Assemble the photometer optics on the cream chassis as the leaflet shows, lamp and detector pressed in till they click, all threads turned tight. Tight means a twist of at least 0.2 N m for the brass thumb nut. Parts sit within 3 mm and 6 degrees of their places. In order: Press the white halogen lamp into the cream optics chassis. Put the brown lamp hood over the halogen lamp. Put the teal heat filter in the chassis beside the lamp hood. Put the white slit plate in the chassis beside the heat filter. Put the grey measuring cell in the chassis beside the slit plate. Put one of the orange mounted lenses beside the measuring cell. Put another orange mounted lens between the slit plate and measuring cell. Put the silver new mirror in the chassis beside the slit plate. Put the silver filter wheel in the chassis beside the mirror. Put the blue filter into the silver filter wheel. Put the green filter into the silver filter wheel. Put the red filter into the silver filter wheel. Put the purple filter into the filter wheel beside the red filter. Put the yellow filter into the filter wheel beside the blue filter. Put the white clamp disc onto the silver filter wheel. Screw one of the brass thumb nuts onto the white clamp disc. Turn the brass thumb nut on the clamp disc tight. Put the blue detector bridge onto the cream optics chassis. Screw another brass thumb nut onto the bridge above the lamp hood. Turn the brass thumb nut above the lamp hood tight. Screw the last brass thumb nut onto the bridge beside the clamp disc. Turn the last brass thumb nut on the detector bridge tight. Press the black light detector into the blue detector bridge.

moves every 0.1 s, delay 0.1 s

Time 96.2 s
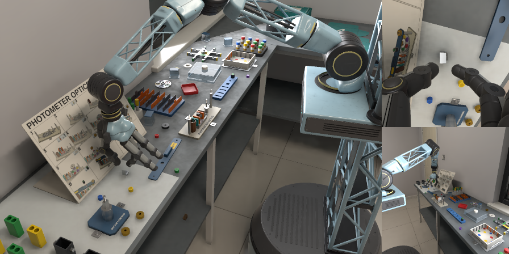C536 R437710491507600498597493476020t500477676i530622659m500521678r470622659e513592559

hold
hold
hold
hold
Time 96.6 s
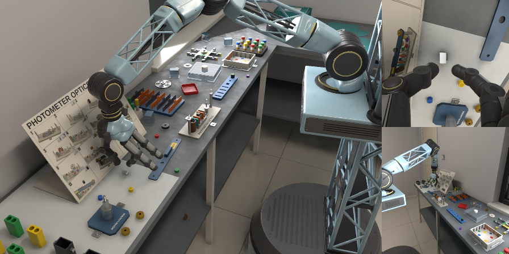C536 R437709491507600498597493476020t500477676i530622659m500521678r470622659e513591559

hold
R500507501
R500514501
R499518501499501500500
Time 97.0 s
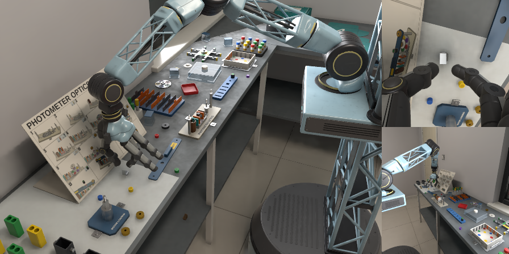C536 R437711491507600498597493476020t500477676i530622659m500521678r470622659e513592559

R499516501
R500513501
R500510500
hold
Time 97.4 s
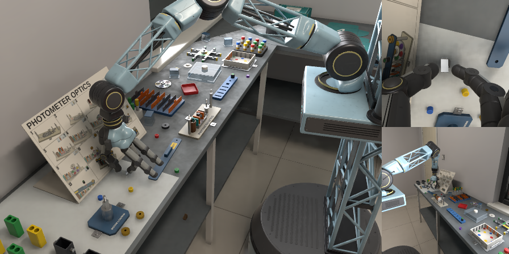C536 R436718491507600497596492475020t500477676i530622659m500521678r470622659e511596559

hold
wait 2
Rt500502500i500503497m500499500r500502498
Rt500506500m500495500
hold
